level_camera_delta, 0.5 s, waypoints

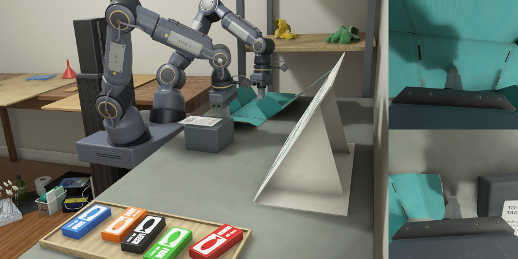R 80 402 1260, 6 99 11, -50 12 -86, 0. L 238 422 1545, -8 98 -15, -49 -17 -85, 0. Base. Camera 1237, -2 31 95, 100 6 0

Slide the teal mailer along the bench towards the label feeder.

R531464553519500490500 L498512501500500501501 B500500500
